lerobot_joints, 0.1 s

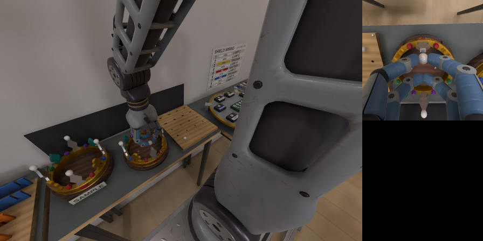R joints -9 -3 136 0 47 -81, 622 52 133, 0 0 -100, 0 100 0, 10, tips 18 -12 146, 18 15 146, -18 5 145, -18 -5 145. Torso joints 344. Camera 301 139 487, 60 -46 -65, -61 -79 0
{"j1.pos": -9.4, "j2.pos": -2.5, "j3.pos": 135.7, "j4.pos": -0.1, "j5.pos": 46.8, "j6.pos": -80.8, "grip.pos": 8, "thumb_x.pos": 18.5, "thumb_y.pos": -12.0, "thumb_z.pos": 145.9, "index_x.pos": 18.4, "index_y.pos": 14.5, "index_z.pos": 146.1, "middle_x.pos": -18.4, "middle_y.pos": 5.4, "middle_z.pos": 145.3, "ring_x.pos": -18.4, "ring_y.pos": -5.5, "ring_z.pos": 145.4, "t1.pos": 344.2}

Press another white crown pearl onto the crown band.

{"j1.pos": -9.3, "j2.pos": -2.3, "j3.pos": 136.2, "j4.pos": 0.0, "j5.pos": 46.1, "j6.pos": -81.0, "grip.pos": 0, "thumb_x.pos": 18.5, "thumb_y.pos": -1.3, "thumb_z.pos": 141.0, "index_x.pos": 18.4, "index_y.pos": -1.1, "index_z.pos": 139.9, "middle_x.pos": -18.4, "middle_y.pos": -8.6, "middle_z.pos": 138.0, "ring_x.pos": -18.4, "ring_y.pos": 8.8, "ring_z.pos": 138.1, "t1.pos": 344.2}
